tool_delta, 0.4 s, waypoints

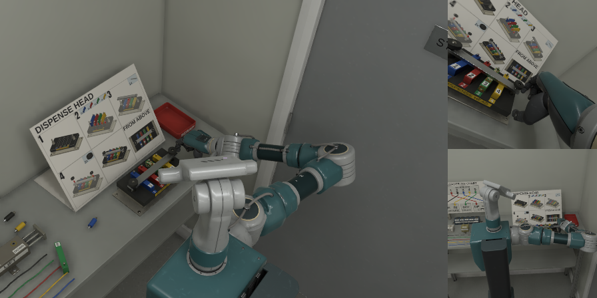R 19 1246 1128, -29 94 20, -73 -35 58, 28, tips 15 16 124, 15 75 125, 6 43 75, -10 40 66, -21 39 59. Base. Camera 1331, 9 73 68, 99 -12 0

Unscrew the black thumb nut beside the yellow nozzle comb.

R513531509505495499502t499500500i500504501m500500500r500500500l500500500 B500500500
